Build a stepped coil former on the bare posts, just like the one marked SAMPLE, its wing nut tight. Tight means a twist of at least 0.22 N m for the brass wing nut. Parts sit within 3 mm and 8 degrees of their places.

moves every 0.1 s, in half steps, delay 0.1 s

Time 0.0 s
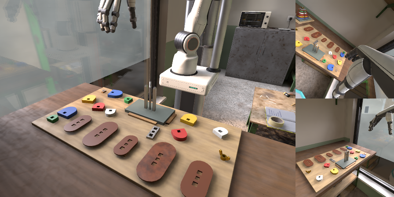C529 R473522452500600500451500413136t521485675i530648677m506649678r482650673l460647646e581464521

hold
B501505500
B503516500
B506531500
B509544500
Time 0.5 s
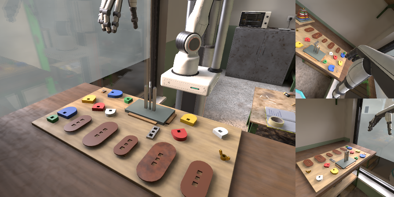C529 R478522448500600500451500413136t521485675i530648677m506649678r482650673l460647646e586464517

B511552500
B511554500
B510550500
B508542500
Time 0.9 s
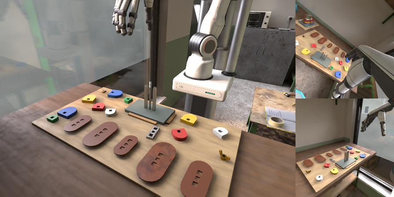C529 R496522432500600500451500413136t521484675i530648677m506649678r482650673l460647646e603464501

B506529500
B503514500
hold
hold
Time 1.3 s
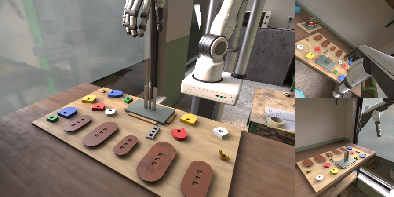C529 R502522427500600501451500413136t521484675i530648677m506649678r482650673l460647646e609464496

hold
hold
hold
hold
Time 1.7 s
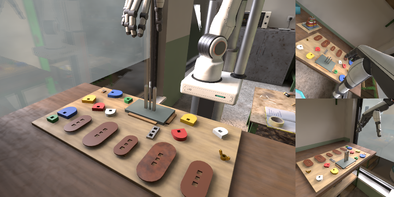C529 R502522427500600500451500413136t521484675i530648677m506649678r482650673l460647646e609464496

R496526501t500501501i500499501m500498500r500498500l500499501
R488556503500498500500t500507501i500493501m500493500r500493500l500495503
R469572504500494500500t500512501i500488501m500488500r500488500l500492504
R450576505500492500500t500515501i500490500m500488500r500488500
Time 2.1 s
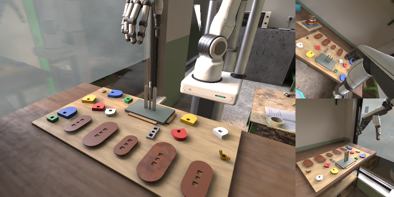C529 R499532427500600501453500412128t522492676i530640680m506642678r482642673l460642649e606463494

R429578506500488500500t500513500m500488500r500488500l501493503
R413580509498486501500t500512500i500494499m500488500r500488500
R405580510498484501500t500513500i500489500m500488500r500488500l500495502
R407578511499484503500t500514500i500489500m500488500r500488500l500492503
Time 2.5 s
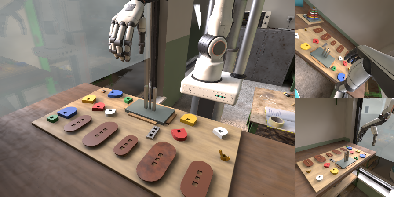C529 R484547428501600500461501408102t522506676i530632678m506628678r482628673l461636651e591460488

R413578509499486503500t500512500i500489500m500488500r500488500l500488503
R426576508499488503500t500509500i500489500m500488500r500489500l500485503
R447576506499492503500t500502500i500489500m500495500r500495500l500486501
R469574504499496503500t500501500i500495500m500496500r500496500l500494500
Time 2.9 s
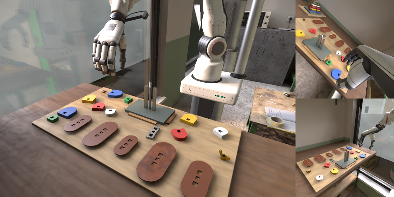C529 R465567430502600500472500404071t522521677i530615678m506613678r482613673l461618655e562463482

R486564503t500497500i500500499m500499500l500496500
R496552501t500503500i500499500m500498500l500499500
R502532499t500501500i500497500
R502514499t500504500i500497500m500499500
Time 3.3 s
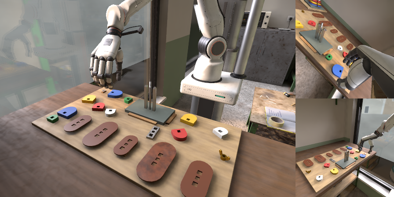C529 R463578430501600500472500404070t522521677i530613678m506611678r482611673l461614655e555465481

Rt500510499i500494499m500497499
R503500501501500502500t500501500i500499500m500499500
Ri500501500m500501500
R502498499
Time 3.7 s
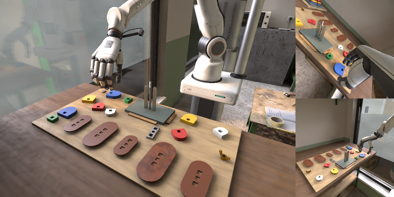C529 R463579430500600500472500404062t522526676i530609678m506609678r482611673l461614655e555465481

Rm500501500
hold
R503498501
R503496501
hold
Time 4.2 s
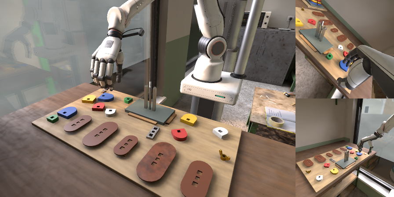C529 R463579430500600500472500404066t521523677i530611678m506611678r482611673l461614655e555465481

hold
hold
R502492499
R502480499
R500454500500508500500
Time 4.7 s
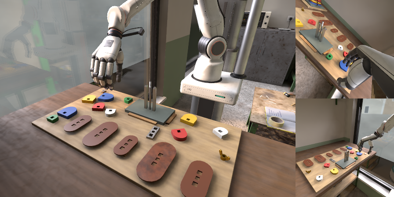C529 R463578430500600500472500404066t521523677i530611678m506611678r482611673l461614655e556465481

R499430498500518500500
R497412497500534500500
R496410495500548500500
R496426495500554500500
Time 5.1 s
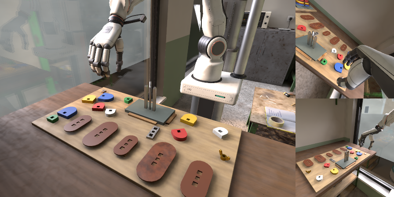C529 R462560430500600500450500414067t522523677i530611678m506611678r482611673l461614655e568461483

R496450495500552500500
R495468493501548502500
R496484495503544501500
R496496495503542501500
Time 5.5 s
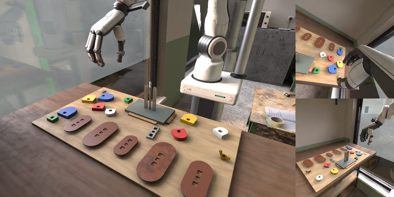C529 R461552429501600500421500439067t522523677i530611678m506611678r482611673l461614655e577460484

R496500495501542502500
R498500494501540502500
R498500494500540500500
R496502495502540499500
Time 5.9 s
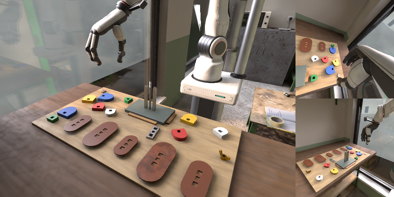C529 R460552428501600499407500463067t522523677i530611678m506611678r482611673l461614655e580460484

R496502495503544501500
R496502495503546501500
R496502495502550499500
R493502494502558499500
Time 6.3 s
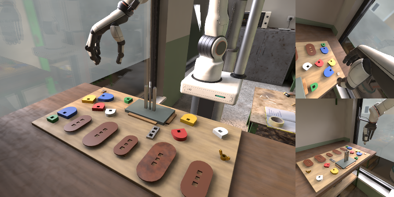C529 R459552427500600499400500497067t522523677i530611678m506611678r482611673l461614655e578460483

R493502492504562500500
R493502492504564499500
R493502494504566499500
R493504494504564499500
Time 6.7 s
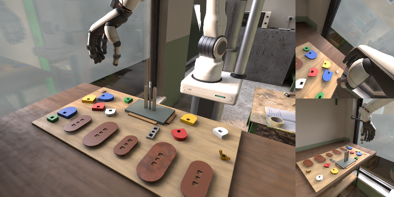C529 R457552425499600499410500544067t522523677i530611678m506611678r482611673l461614655e571461477

R493504494503564497500
R493504494501566497500
R493506494501564497500
R493506494503564497500
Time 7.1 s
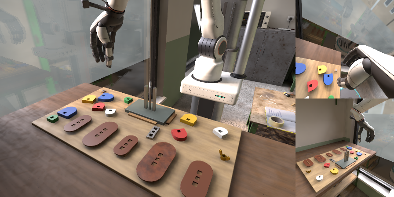C529 R455552424498600499448500586067t522523677i530611678m506611678r482611673l461614655e556468463

R493516494503566497500
R493536494501564497500
R494560496500564496500
R494580496499562496500
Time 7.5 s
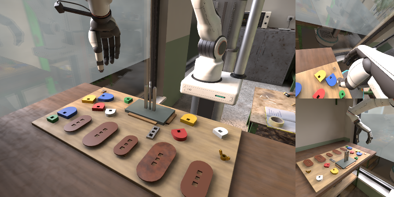C529 R453558422499600500496500600067t522523677i530611678m506611678r482611673l461614655e540479452

R496592495499556498500
R497590499499540498500
R500570500499524498500
R503542501499512498500
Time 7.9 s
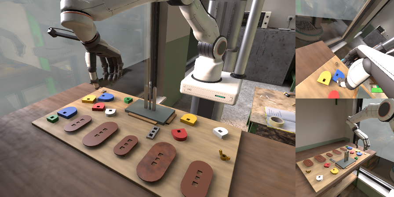C529 R452575421499600501527500596067t522523677i530611678m506611678r482611673l461614655e531489448

R503518501
hold
hold
hold
R502498493
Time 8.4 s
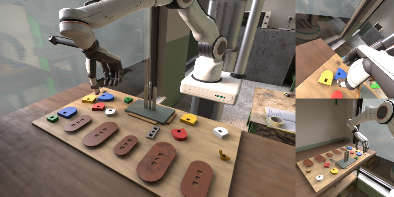C529 R452579421500600500530500595067t522523677i530611678m506611678r482611673l461614655e528492447

R501498487498500501500
R502500482
R502500484
R501498491
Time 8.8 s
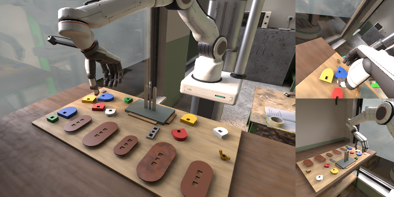C529 R452579418500600500530500595067t522523677i530611678m506611678r482611673l461614655e528494445

R501498497
hold
R503498501
hold
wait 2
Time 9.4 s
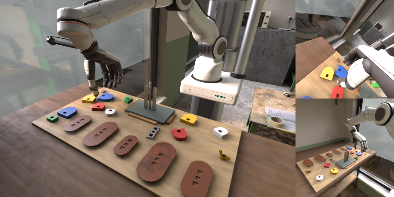C529 R452579417500600500530500595067t522523677i530611678m506611678r482611673l461614655e528494445

hold
R503498503
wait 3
R500500500
R500506500
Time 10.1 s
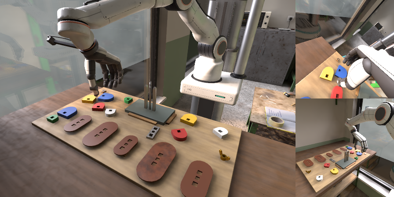C529 R452579417500600500530500595067t522523677i530611678m506611678r482611673l461614655e528494445

R501510502
R503510501
R503508501
R502508499
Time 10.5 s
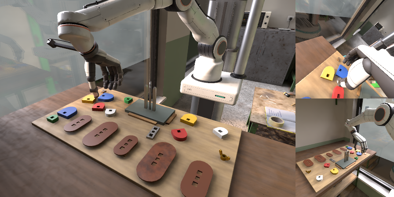C529 R452582417500600500530500595067t522523677i530611678m506611678r482611673l461614655e528495445

R500510500
R501510502
R501508502
R501508502500500500500
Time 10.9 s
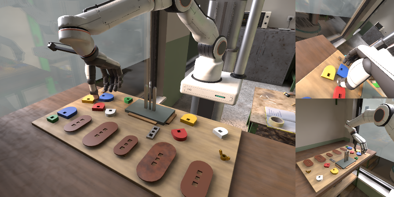C529 R452584417500600500530500595067t522523677i530611678m506611678r482611673l461614655e527495444

R503508501
R503510501
R503508501
R501506502
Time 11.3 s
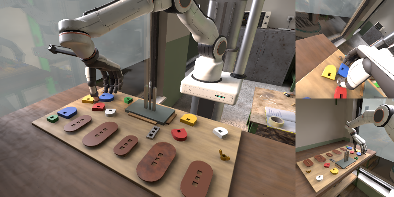C529 R452587417500600500530500595067t522523677i530611678m506611678r482611673l461614655e527496444

R500504500
R502506499
R503506501
R503504501
